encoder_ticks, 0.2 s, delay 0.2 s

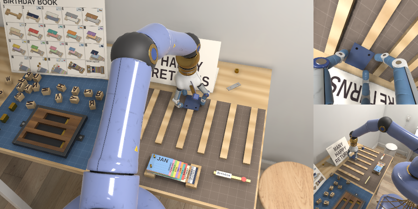R joints -10 63 -19 71 22 49 -103, 635 -7 26, 0 0 -100, 0 100 0, 64, tips 0 -55 146, 28 17 147, -28 16 147. Torso joints 579. Base. Camera -57 -171 896, 58 24 -78, 30 -95 -7
1934,2762,1836,2861,2295,2610,873,64,0,-55,146,28,17,147,-28,16,147,579,0,0,2048

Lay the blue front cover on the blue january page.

1935,2764,1837,2860,2295,2607,873,59,0,-48,146,25,15,147,-25,15,147,579,0,0,2048
